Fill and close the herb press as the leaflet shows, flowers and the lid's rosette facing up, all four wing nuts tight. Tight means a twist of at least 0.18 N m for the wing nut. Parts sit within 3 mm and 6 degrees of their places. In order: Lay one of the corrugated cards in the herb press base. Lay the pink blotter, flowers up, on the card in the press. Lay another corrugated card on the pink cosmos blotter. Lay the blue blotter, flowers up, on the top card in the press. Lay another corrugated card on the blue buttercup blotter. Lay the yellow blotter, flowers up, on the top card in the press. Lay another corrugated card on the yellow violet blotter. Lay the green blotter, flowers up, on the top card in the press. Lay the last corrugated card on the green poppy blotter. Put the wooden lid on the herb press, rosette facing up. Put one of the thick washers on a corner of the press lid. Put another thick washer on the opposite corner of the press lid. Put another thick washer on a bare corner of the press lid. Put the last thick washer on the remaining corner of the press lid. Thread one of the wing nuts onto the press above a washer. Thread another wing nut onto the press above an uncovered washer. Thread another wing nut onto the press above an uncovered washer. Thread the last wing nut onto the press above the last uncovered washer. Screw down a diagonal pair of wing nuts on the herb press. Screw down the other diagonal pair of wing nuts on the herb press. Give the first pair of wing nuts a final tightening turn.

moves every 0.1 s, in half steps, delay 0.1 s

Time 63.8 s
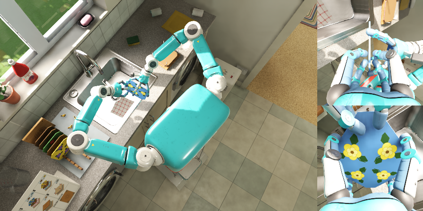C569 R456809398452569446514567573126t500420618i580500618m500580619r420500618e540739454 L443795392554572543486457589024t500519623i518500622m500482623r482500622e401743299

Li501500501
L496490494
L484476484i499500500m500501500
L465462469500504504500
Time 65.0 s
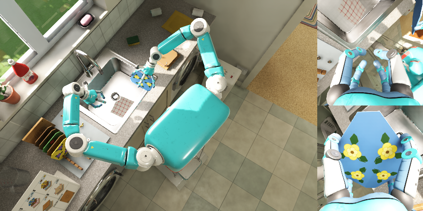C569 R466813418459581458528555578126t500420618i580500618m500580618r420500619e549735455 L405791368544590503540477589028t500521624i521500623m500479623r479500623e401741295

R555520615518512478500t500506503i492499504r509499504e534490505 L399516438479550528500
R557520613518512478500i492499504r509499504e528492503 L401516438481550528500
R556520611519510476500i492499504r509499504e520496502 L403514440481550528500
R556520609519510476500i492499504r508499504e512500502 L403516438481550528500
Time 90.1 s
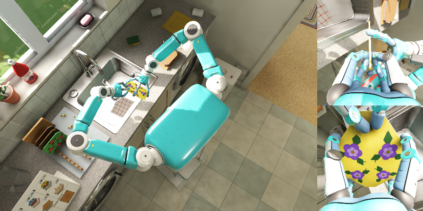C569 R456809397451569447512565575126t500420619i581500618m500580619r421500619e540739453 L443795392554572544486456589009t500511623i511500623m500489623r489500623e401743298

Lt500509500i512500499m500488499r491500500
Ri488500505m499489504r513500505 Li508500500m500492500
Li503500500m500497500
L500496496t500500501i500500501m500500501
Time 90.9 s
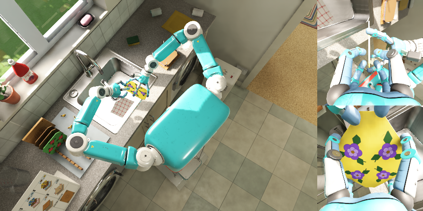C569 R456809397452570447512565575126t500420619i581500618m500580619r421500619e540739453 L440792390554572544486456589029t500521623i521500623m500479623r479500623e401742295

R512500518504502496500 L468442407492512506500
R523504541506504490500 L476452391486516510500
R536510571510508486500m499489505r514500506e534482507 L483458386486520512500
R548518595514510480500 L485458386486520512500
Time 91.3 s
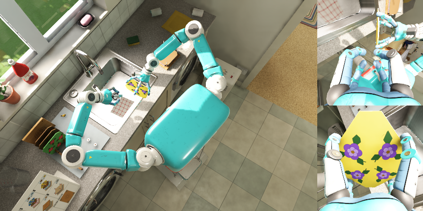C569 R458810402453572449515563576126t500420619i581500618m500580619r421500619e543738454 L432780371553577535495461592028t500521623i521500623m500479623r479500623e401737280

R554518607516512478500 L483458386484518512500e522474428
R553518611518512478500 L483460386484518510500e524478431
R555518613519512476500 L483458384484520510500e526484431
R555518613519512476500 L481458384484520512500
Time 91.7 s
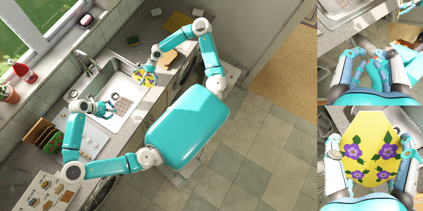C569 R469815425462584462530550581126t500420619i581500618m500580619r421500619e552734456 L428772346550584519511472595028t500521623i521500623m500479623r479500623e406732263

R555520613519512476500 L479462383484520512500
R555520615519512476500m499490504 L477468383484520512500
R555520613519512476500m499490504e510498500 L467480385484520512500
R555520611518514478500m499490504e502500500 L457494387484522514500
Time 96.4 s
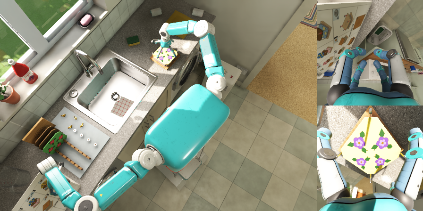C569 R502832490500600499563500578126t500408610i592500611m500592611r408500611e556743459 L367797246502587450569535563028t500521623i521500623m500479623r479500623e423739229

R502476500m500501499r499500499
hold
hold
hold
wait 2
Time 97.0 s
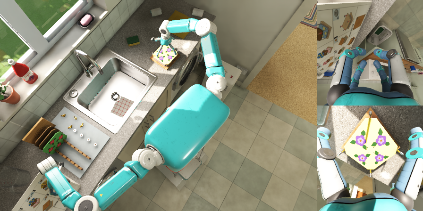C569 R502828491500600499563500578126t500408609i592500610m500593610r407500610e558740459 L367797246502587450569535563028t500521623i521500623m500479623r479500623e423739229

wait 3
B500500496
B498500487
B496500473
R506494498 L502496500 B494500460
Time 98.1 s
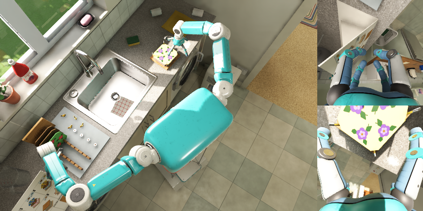C569 R528827489500600499574500568126t500408609i592500610m500593610r407500610e578740450 L358797268494587450578535552028t500521623i521500623m500479623r479500623e411738243

B490493419
R502498502 B490491417
B490489417
B491487419
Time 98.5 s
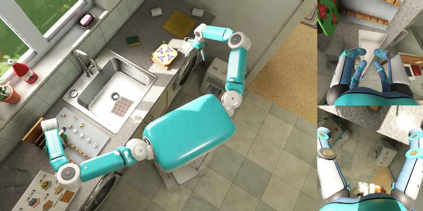C569 R562828482500600499586500552126t500408609i592500610m500593610r407500610e604740433 L351797299484587453587535535028t500521623i521500623m500479623r479500623e398738264

B493485422
L501498502 B495483431
B496482446
R497498499 L499500498 B498481463
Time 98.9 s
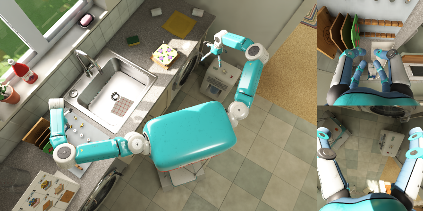C569 R592827470500600499594501535126t500408609i592500610m500593610r407500610e623740415 L351797329476587456592535518028t500521623i521500623m500479623r479500623e390738286

R495496499 L498500492 B500480479
hold
R498498501 L501498497500498500500
R499496498
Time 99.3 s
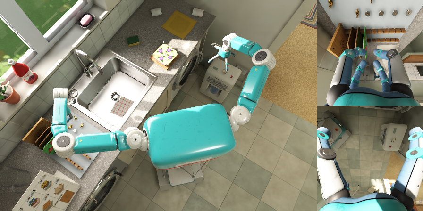C569 R601828466500600499596501528126t500408609i592500610m500593610r407500610e629740408 L351797341473586458593535512028t500521623i521500623m500479623r479500623e388739295

hold
hold
hold
L516500492 B500500500
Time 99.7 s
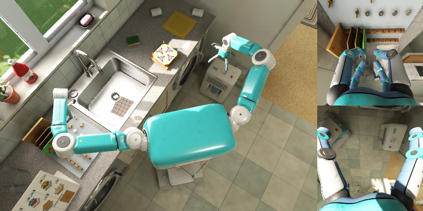C569 R601828466500600499596500528126t500408609i592500610m500593610r407500610e629740408 L351797341473587458593535513028t500521623i521500623m500479623r479500623e388739295

L527502482
L505506485
L467512493500498500500
L428514507500498500500
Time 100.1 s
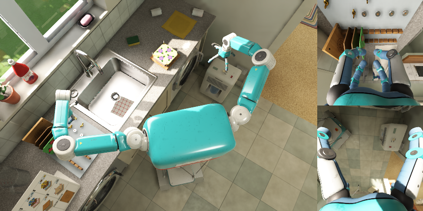C569 R601827465500600499596500528126t500408609i592500610m500593610r407500610e629740408 L354798338473587458593535513028t500521623i521500623m500479623r479500623e388740292

L404518515
L408534503
L430550488501500502500
L455548479e493516519
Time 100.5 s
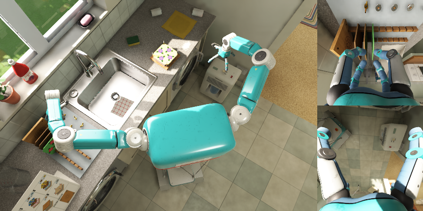C569 R601828466500600499596500528126t500408609i592500610m500593610r407500610e629740408 L336804340474587457593535514028t500521623i521500623m500479623r479500623e387738303

L478536481e494518502
L493520486
hold
hold
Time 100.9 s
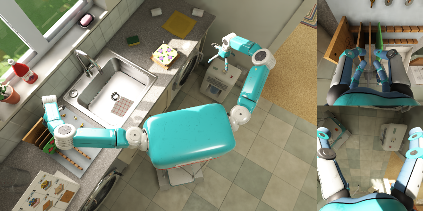C569 R601828466500600499596500528126t500408609i592500610m500593610r407500610e629740408 L330812336473587458593535514028t500521623i521500623m500479623r479500623e386740305

hold
hold
hold
hold
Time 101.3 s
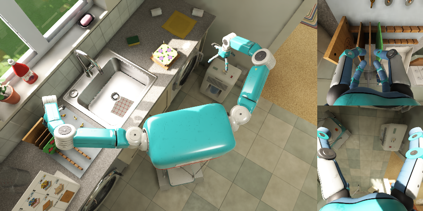C569 R601828466500600499596500528126t500408609i592500610m500593610r407500610e629740408 L330812337473587458592535514028t500521623i521500623m500479623r479500623e386740305

hold
L496508493
L491520487
L490528480
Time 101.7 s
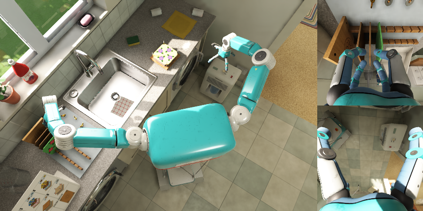C569 R601828466500600499596500528126t500408609i592500610m500593610r407500610e629740408 L329813336473587458592535514028t500521623i521500623m500479623r479500623e386740305

L489532479
L491530482
L493522486
L495510492
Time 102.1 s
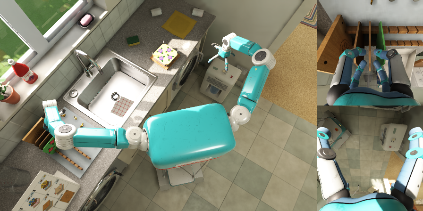C569 R601828466500600499596500528126t500408609i592500610m500593610r407500610e629740408 L327820332473587458593535514028t500521623i521500623m500479623r479500623e385742306

hold
hold
hold
hold
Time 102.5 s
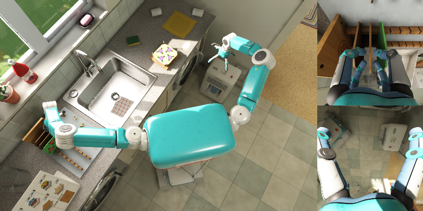C569 R601828466500600499596500528126t500408609i592500610m500593610r407500610e629740408 L326822331473587458592535514028t500521623i521500623m500479623r479500623e385743306

Lt500495500i495500500m500504500r503500500
Lt500494500m500505500r504500500
Lt500494500i494500500m500505500
Lt500494500i494500500m500505500r505500500
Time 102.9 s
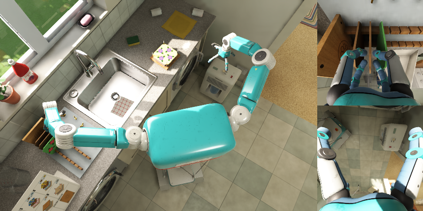C569 R601828466500600499596500528126t500408609i592500610m500593610r407500610e629740408 L326822332473587458592535514021t500516624i518500623m500482623r482500623e385743306

Lt500494500i494500500m500505500r504500500
Lt500494500i494500500m500506500r505500501
Lt500494499i494500499m500506499r505500500
Lt500499499i499500499m500506500r505500500
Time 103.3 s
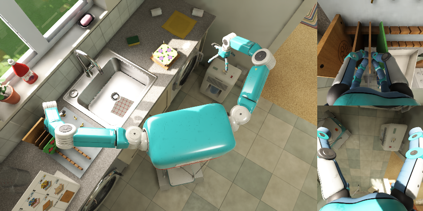C569 R601828466500600499596500528126t500408609i592500610m500593610r407500610e629740408 L326822332473587458592535514010t500510624i512500624m500487624r486500624e385743306

Lm500501499r506500499
Lr506500500
Lt500493497i492500496m500507496r506500497
Lt500487494i482500491m500517491r514500491
Lt500482490i475500484m500525484r521500484
Lt500483490i475500484m500525484r522500484
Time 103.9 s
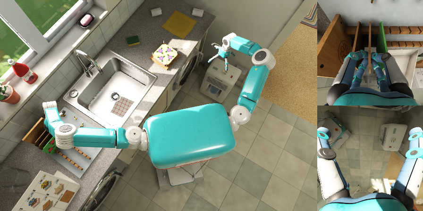C569 R601828466500600499596500528126t500408609i592500610m500593610r407500610e629740408 L326822331473587458592535514006t500509623i511500623m500489623r491500623e385743306

Lt500483489
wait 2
L510482512
L521464529
L533440550
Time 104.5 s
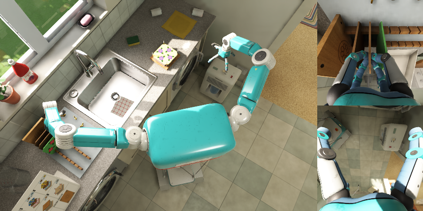C569 R601828466500600499596500528126t500408609i592500610m500593610r407500610e629740408 L327821332473587458593535514004t500508623i510500623m500490623r492500622e385742306

L542422564
L547410575
L550408577
L558412577501498497500
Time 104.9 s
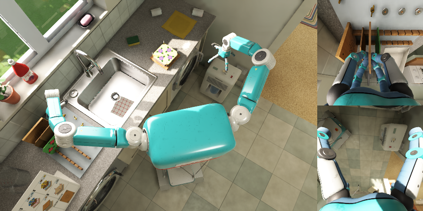C569 R601828466500600499596500528126t500408609i592500610m500593610r407500610e629740408 L335805346473587458592535514004t500508623i510500623m500490623r492500622e386739308

L566420576501494494500e512474547
L586448566502490492500e511476543
L605472558503484486500e510484534
L616492549505480482500e508490526
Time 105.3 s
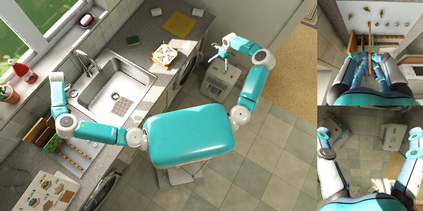C569 R601828466500600499596500528126t500408609i592500610m500593610r407500610e629740408 L350790362478588458593532518004t500508623i510500623m500490623r492500622e388734317

L618500545508480480500e506492524
L619502544508480480500
L621504543506480480500
L619504544506478480500
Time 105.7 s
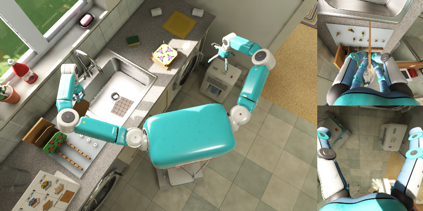C569 R601828466500600499596500528126t500408609i592500610m500593610r407500610e629740408 L377789373496592460593518533004t500508623i510500623m500490623r492500622e390732323

L619504544507478478500i477500485m501523485
L619502544507480478500m501523485e511492531
L619502544506480480500m501523485e513490534
L621502543507478481500m501523485e513494534
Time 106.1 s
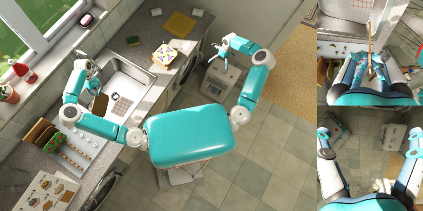C569 R601828466500600499596500528126t500408609i592500610m500593610r407500610e629740408 L403791383516592465588503547004t500508623i510500623m500490623r492500622e391731329

L618504542507478481500m501523485e512500533
L619502544508478480500m502523485e514502536
L618502542507480478500m502523485e515502538
L618502542507480478500m502523485e517502541
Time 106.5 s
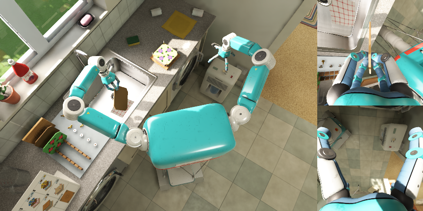C569 R601828466500600499596500528126t500408609i592500610m500593610r407500610e629740408 L430792393534590474578488561004t500508623i510500623m500490623r492500622e395731338

L619502544508478480500m502523485e520502542
L621504543507478481500m502523485e523506547
L620504541506480480500m502523485e527508549
L621502543507480478500m502523485
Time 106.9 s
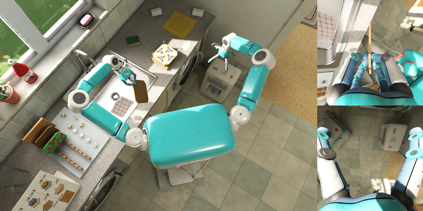C569 R601828466500600499596500528126t500408609i592500610m500593610r407500610e629740408 L456793403550585485565475571004t500508623i510500623m500490623r492500622e399731347

L618502542508480480500m502523485
L616502541507480481500m502523485
L611502538507480481500m502523485
L586502530505484485500m502523485e534504537
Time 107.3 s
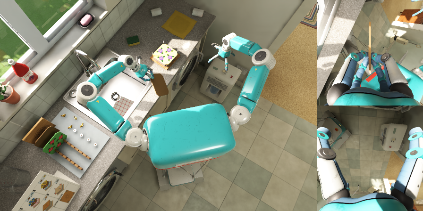C569 R601828466500600499596500528126t500408609i592500610m500593610r407500610e629740408 L483794413563577497549463579004t500508623i510500623m500490623r492500622e407734359

L558500519505490490500m502523485
L527498509504494495500t501484489m502523485
Lt501484489m502523485
Lt501484489m502523485r522500484
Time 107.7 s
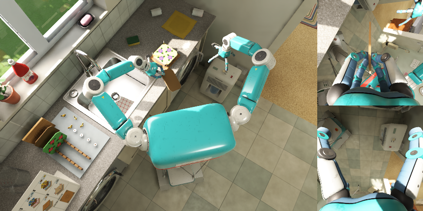C569 R601828466500600499596500528126t500408609i592500610m500593610r407500610e629740408 L497795418569572505539457581004t500508623i510500623m500490623r492500622e412734365

L499496498t501484490m502523485
Lt501484490m502523485
Lt501484490m502523485 B501500507
Lt501484490m502523485 B502500518
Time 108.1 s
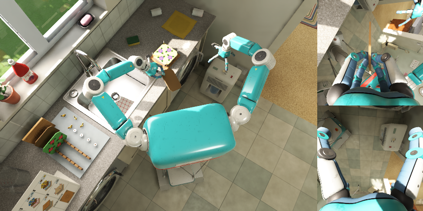C569 R601828466500600499596500528126t500408609i592500610m500593610r407500610e629740408 L497795418569572505539457581004t500508623i510500623m500490623r492500622e412734365

Lt501484490m502523485 B504500533
R497496499 Lt501484490m503523485 B505501546
L497498499t501484490m503523485 B507503556
R496498502 Lt501484490m503523485 B508505563
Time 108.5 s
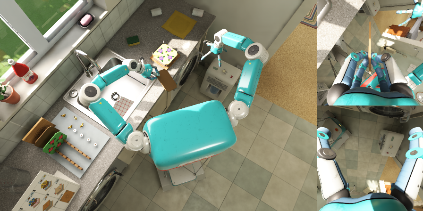C569 R585827474500600499592501539126t500408609i592500610m500593610r407500610e621740418 L487795416568572513530457585004t500508623i510500623m500490623r492500622e409734356

Lt501484490m503523485 B509506567
R497498499 L499498498t501484490m503523485 B509509566
Lt501484490m503523485 B509512563
Lt501484490m503523485 B509515558
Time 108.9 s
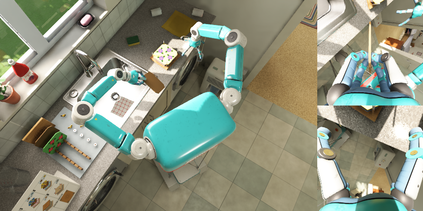C569 R552827486500600499583500556126t500408609i592500610m500593610r407500610e596740440 L468795409564572526512457589004t500508623i510500623m500490623r492500622e404734332

Lt501484490m503523485 B508517551
Lt501484490m503523485 B506520541
R504498500 Lt501484490m503523485 B505522532
Lt501484490m503523485 B503525523
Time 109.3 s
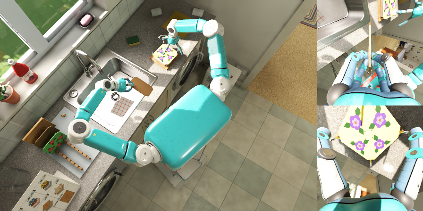C569 R515828493500600499569500573126t500408609i592500610m500593610r407500610e568740457 L449795399557572539493457590004t500508623i510500623m500490623r492500622e403734310

Lt501484490m503523485 B501526511
R504496500 Lt501484490m503523485 B499528503
Lt501484490m503523485
R506494496 Lt501484490m503523485
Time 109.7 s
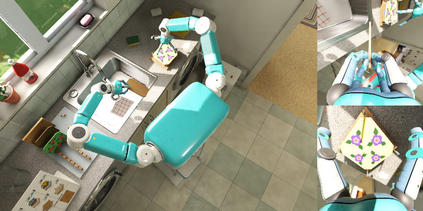C569 R502828494500600499563500577126t500408609i592500610m500593610r407500610e558740461 L443795396554572543486457589004t500508623i510500623m500490623r492500622e403734304

Lt501484490m503523485
Lt501484490m503523485
L502498500t501484490m503523485
Lt501484490m503523485
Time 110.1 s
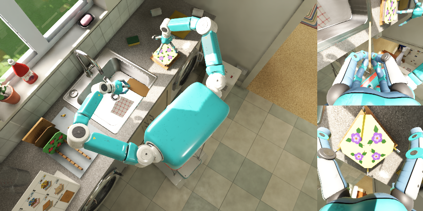C569 R504827494500600499564500577126t500408609i592500610m500593610r407500610e559740461 L443795396554572543487457589004t500508623i510500623m500490623r492500622e403734305

Lt501484490m503523485
Lt501484490m503523485
Lt501484490m504523485
Lt501484490m504523485
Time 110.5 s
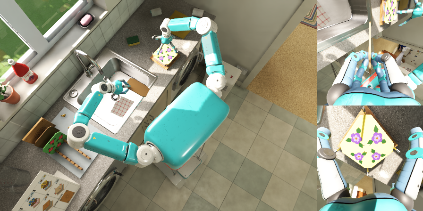C569 R504828494500600499564500577126t500408609i592500610m500593610r407500610e559740461 L443795397554572543487457589004t500508623i510500623m500490623r492500622e403734305

R498494490498500502500 Lt501484490m504523485 B500500500
R490488472496496506500 Lt501484490m504523485
R478480452492494512500 Lt501484490m504523485
R462466418488490518500 L500496492t501484490m504523485
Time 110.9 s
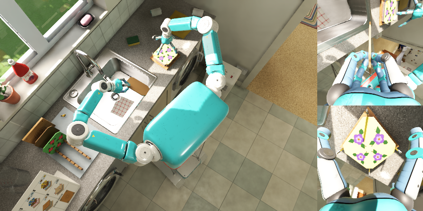C569 R502827491497600497563504578126t500408609i592500610m500593610r407500610e561739462 L443795399555572542488457590004t500508623i510500623m500490623r492500622e402734307

R454454392484486524500e516480496 Lt501484490m504523485
R453456386482486526500e518478494 Lt501484490m504523485
R453460390480488526500e518484496 L500500504t501484490m504523485
R455458390480488526500e514490498 Lt501484490m504523485
